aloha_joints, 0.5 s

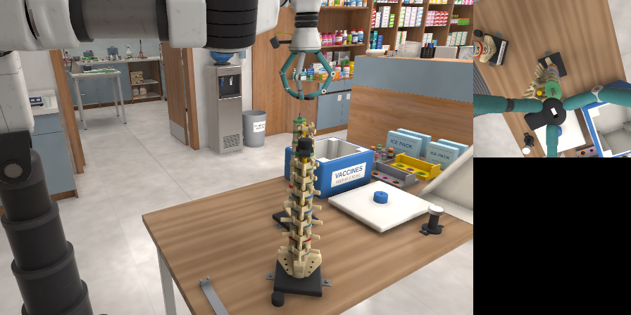R joints 87 27 -75 72 83 -102 5, 703 -185 370, 0 0 -100, 78 63 0, 27, tips 0 -19 166, 18 10 167, -17 10 167. Torso joints 454. Base. Camera 111 -860 566, 46 81 -36, 87 -50 -3
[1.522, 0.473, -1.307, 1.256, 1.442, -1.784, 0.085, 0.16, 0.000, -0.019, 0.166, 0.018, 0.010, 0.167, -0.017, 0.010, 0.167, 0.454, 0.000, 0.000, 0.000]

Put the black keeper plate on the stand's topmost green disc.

[1.470, 0.510, -1.306, 1.331, 1.408, -1.729, 0.182, 0.07, 0.000, -0.017, 0.165, 0.014, 0.008, 0.165, -0.013, 0.007, 0.165, 0.454, 0.000, 0.000, 0.000]
